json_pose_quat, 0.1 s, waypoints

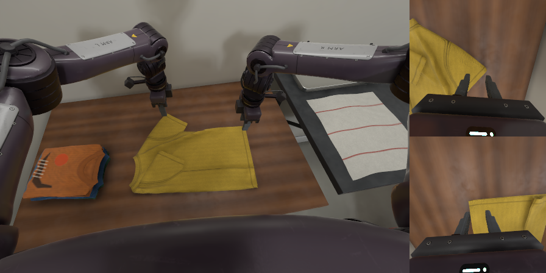R 518 -188 71, 1 0 -100, -100 2 -1, 35. L 611 114 72, 0 0 -100, 100 -2 0, 36. Base. Camera 126 -7 633, 52 -4 -85, -8 -100 0
{"right": {"position": [0.518, -0.188, 0.071], "rotation": [0.004, -0.701, 0.713, -0.002], "gripper": 0.035}, "left": {"position": [0.611, 0.114, 0.072], "rotation": [0.001, -0.713, -0.701, -0.002], "gripper": 0.036}, "base": [0.000, 0.000, 0.000]}

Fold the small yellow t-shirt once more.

{"right": {"position": [0.518, -0.188, 0.065], "rotation": [0.006, -0.700, 0.714, -0.004]}, "left": {"position": [0.611, 0.113, 0.066], "rotation": [-0.002, -0.713, -0.701, -0.004]}, "base": [0.000, 0.000, 0.001]}
